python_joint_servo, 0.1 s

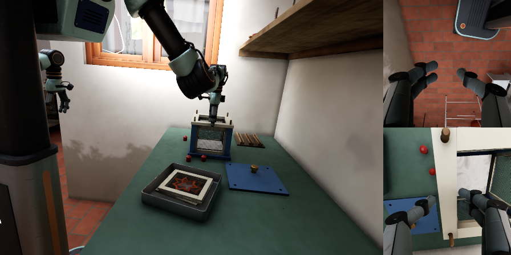R joints 10 35 89 35 -95 -10, 477 -440 196, 7 1 -100, 98 17 7, 38, tips 0 -28 145, 12 27 147, -12 27 147. L joints -27 8 136 6 -107 12, 264 258 204, 2 2 -100, -99 -11 -2, 32, tips 0 25 145, 12 -24 147, -12 -24 147. Torso joints 872. Base. Camera -464 -566 437, 93 23 -28, 26 -96 7
right.servo_j([0.172, 0.603, 1.550, 0.607, -1.658, -0.181])
right.gripper.move(0.038)
right.move_thumb(0.000, -0.028, 0.145)
right.move_index(0.012, 0.027, 0.147)
right.move_middle(-0.012, 0.027, 0.147)
left.servo_j([-0.478, 0.138, 2.380, 0.105, -1.874, 0.204])
left.gripper.move(0.032)
left.move_thumb(0.000, 0.025, 0.145)
left.move_index(0.012, -0.024, 0.147)
left.move_middle(-0.012, -0.024, 0.147)
torso.move(0.872)
base.move(0.000, 0.000, 0.000)

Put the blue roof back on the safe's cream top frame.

right.servo_j([0.146, 0.706, 1.579, 0.757, -1.641, -0.192])
right.gripper.move(0.042)
right.move_thumb(0.000, -0.030, 0.145)
right.move_index(0.012, 0.029, 0.146)
right.move_middle(-0.012, 0.029, 0.146)
left.servo_j([-0.480, 0.133, 2.382, 0.099, -1.875, 0.200])
left.move_index(0.012, -0.023, 0.147)
